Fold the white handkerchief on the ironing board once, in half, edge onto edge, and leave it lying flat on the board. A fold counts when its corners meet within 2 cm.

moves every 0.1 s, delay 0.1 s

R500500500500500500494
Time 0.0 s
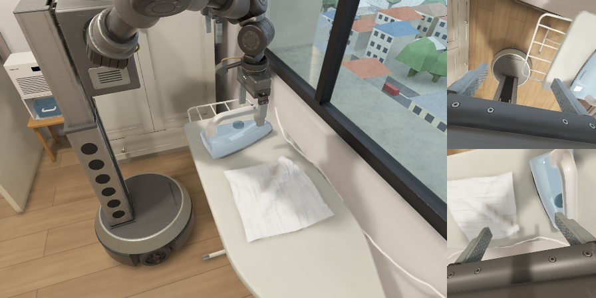C541 R520615416500600500462500592110e475524378 L490601527500600500538500407110e434503557

R502501500500496500500
R505502501500489500484
R509503501500481500500
R512505501500475500489
R514507501500471500500
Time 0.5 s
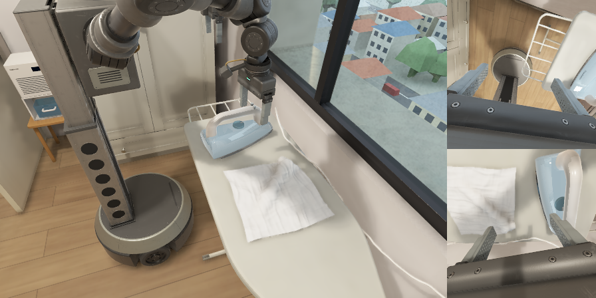C541 R524617416500600500441500581084e478524381 L490601527500600500538500407110e434503557

R515507502500470500492
R516507502500469500500
R516508502500468499492
R516509501500468499500
R516509501500467499494
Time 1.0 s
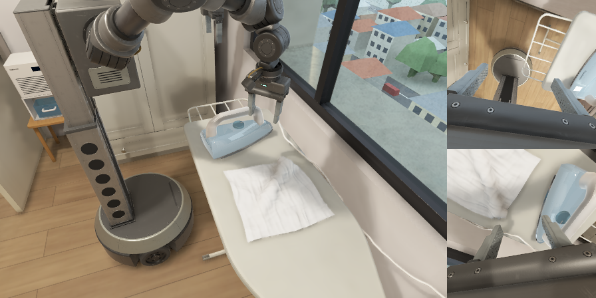C541 R532621417500600500407500538068e483524387 L490601527500600500538500407110e434503557

R516510502500467500500
R516510502500468500495
R517510502500469500500
R517511501500468500495
R517512501500468499500
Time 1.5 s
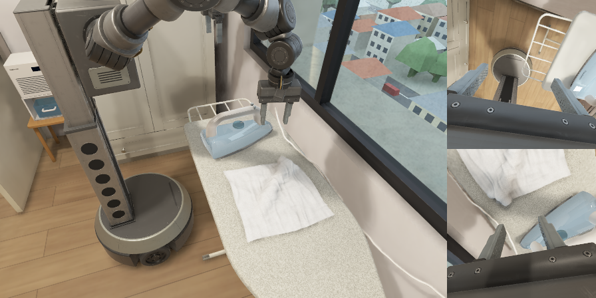C541 R540626418499600500402499482052e490525395 L490601527500600500538500407110e434503557

R517513501500468499497e513510510
R517514502500468499500e514513508
R517516502500468500500e515513511
R517518502500468500500
R517521502500468500496
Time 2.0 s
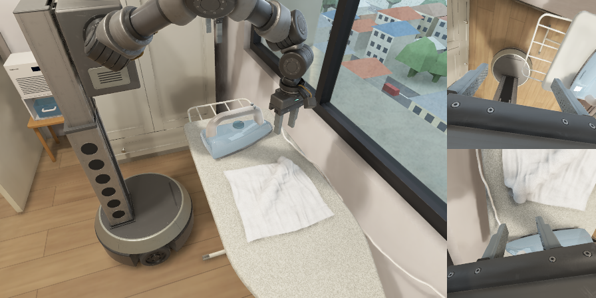C541 R549634419499600500427500432049e497530401 L490601527500600500538500407110e434503557

R517524502500468499500e516517513
R517529501500470499500e517521512
R513531501500477499500e516522510
R508529501500485500500
R504520501500493500500
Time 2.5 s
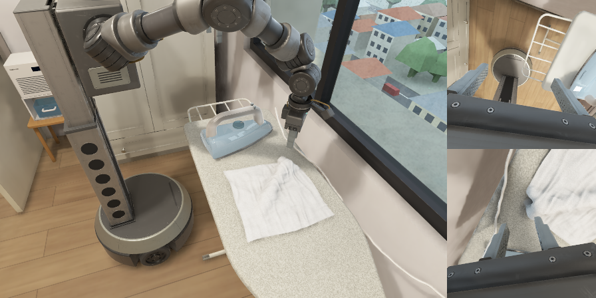C541 R556649420499600500464500407045e505540408 L490601527500600500538500407110e434503557

R501509500
R499501500500500499500
hold
hold
R502506499500500500493
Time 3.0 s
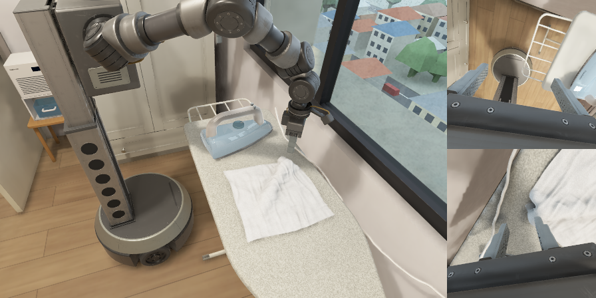C541 R556651420500600500466500406045e506542408 L489601527500600500538500407110e434503557

R504512499500500500486
R504518498
R503519498500500500484
R502520497
R501519497
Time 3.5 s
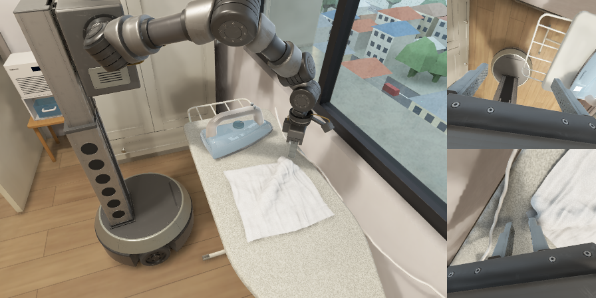C541 R558659419499600500466500406027e508548409 L490601527500600500538500407110e434503557

R500517497
R499515497
R498512496
R499508497e502503504
R499505498
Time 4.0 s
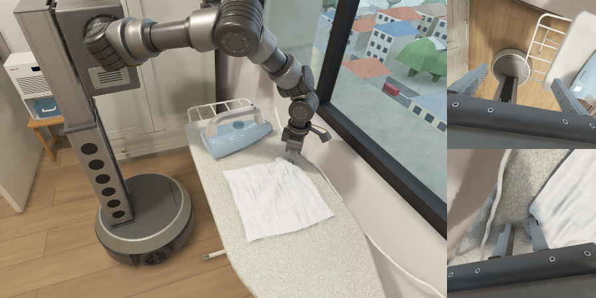C541 R558665418500600500466500406026e510552410 L489601527500600500538500407110e434503557

R499505498
hold
L501500499
hold
L501501500
Re499503499 L501504499e500504500
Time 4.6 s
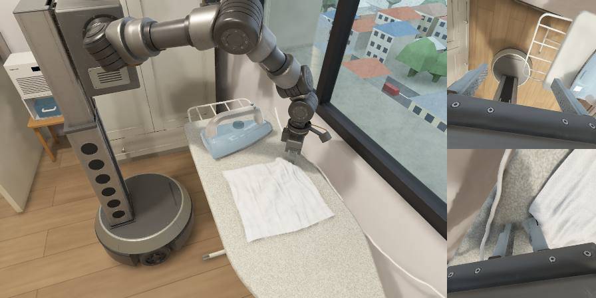C541 R558665418500600500466500406026e510552411 L489601528500600500538500407110e434503557

Re498504499 L501509499e500508500
R499504498e497505498 L501513499e500513500
Re496506498 L501516499e500516500
Re495507498 L501518499e499518500
Re495508498 L501519499e499520500
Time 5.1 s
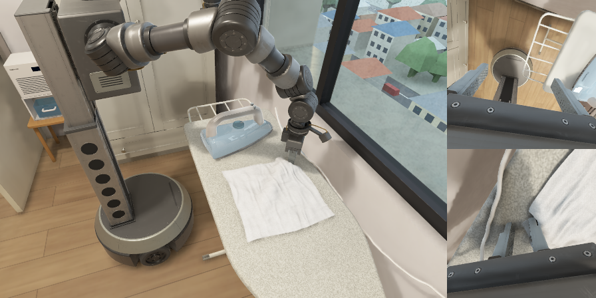C541 R558665418500600500466500406026e508554410 L489607528500600500538500407110e434510557

Re495508498 L501520499e499520500
Re495508498 L501519499e500519500
R499505498e496507498 L501517499e500517500
Re496507499 L501514499e500514500
Re498506499 L501510499e500510500
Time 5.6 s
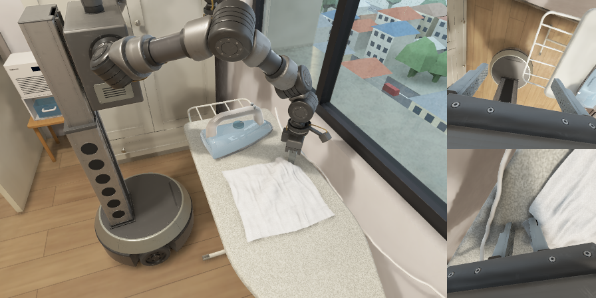C541 R558665418500600500466500406026e506557410 L489616527500600500538500407110e434519557

L501506500e500506500
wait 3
R499506498
R499507498
hold
hold
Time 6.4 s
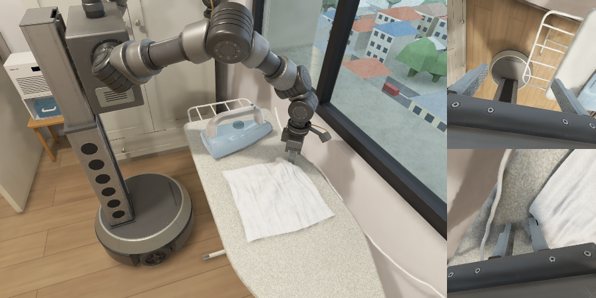C541 R558665418500600500466500406026e505557410 L489618528500600500538500407110e434520557

R500507501500500500495
R500507505500500500492
R501506509e502506499
R502506512501500501491e502508498
R503505513e503506501 L502501500
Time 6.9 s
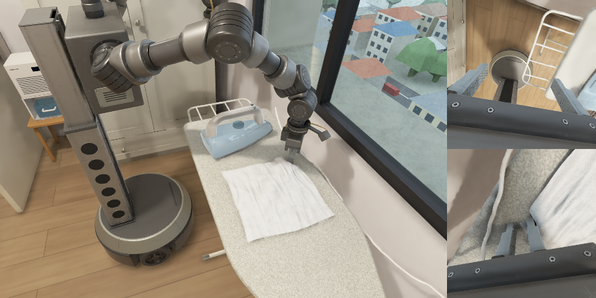C541 R558666420500600499466499406018e506558410 L489618527500600500538500407110e434520557

R503505514
R503505514
R502504512
R501500507
R501496503502500500508 L501500500
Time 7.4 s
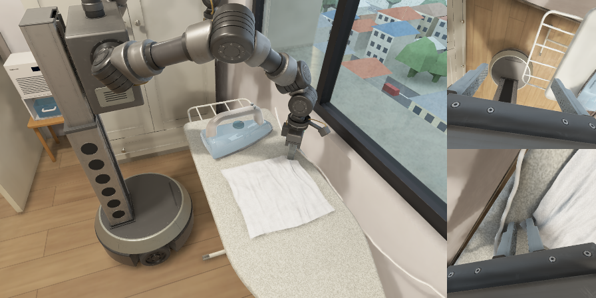C541 R559665425500600499466499406017e507558413 L489618527500600500538500407110e434520557

R501492499
R501490497
R500493497
hold
hold
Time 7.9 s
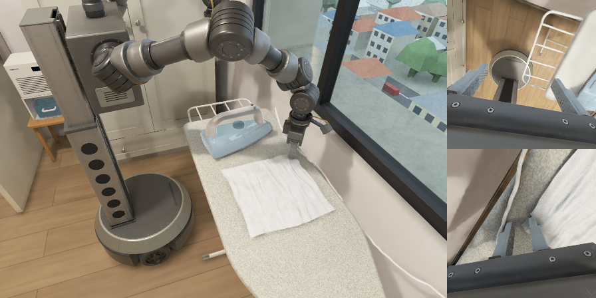C541 R559662424500600500466500406026e506557412 L489618527500600500538500407110e434520557

hold
hold
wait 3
R500500501
hold
hold
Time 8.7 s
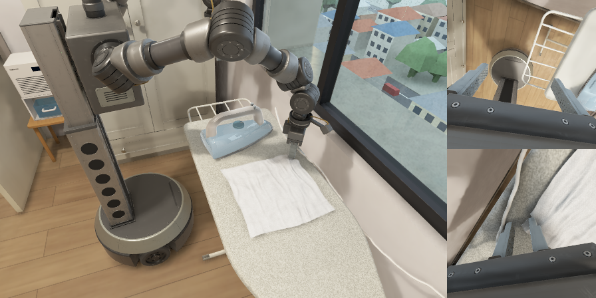C541 R560662424500600500466500406026e506557412 L490618527500600500538500407110e434520557

hold
R496504500e499503495
R494507500e499504494
R495509500e500505495
R498507500
R499505500
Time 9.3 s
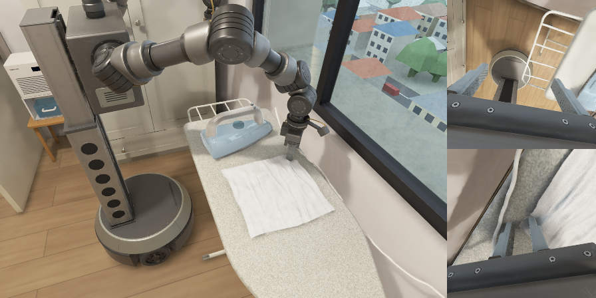C541 R558665424500600500466500406026e506558410 L490618527500600500538500407110e434520557

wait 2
R500502500500500500500
hold
R500502499500500500494
R499502498
R499502498500500500488
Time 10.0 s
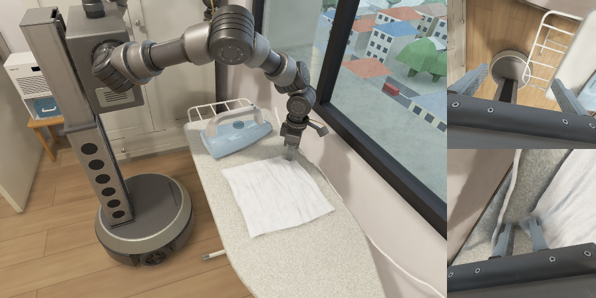C541 R558665424500600500466500406020e506558410 L489618527500600500538500407110e434520557

R499502498
R499502498501500500493
hold
R499502499500500500503
hold
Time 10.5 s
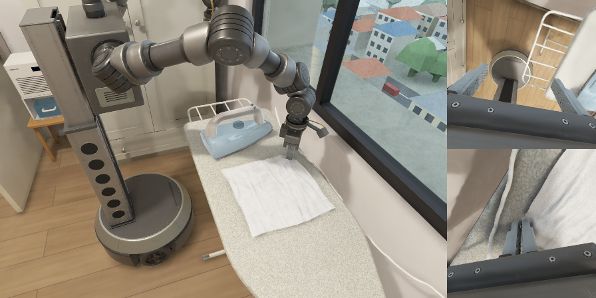C541 R557665423500600500466500406005e506558409 L489618527500600500538500407110e434520557

R500502500500500501495
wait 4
R500502499
hold
hold
R496500491
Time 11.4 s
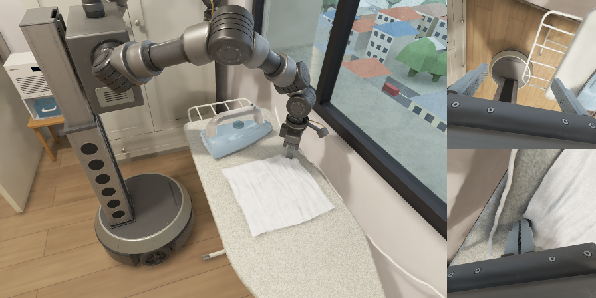C541 R557665423500600500466500406002e506558409 L489618527500600500538500407110e434520557

R491497480500501500500
R484495468500504500500
R478493462500507500500
R471492461500512500500
R465492462500517500500
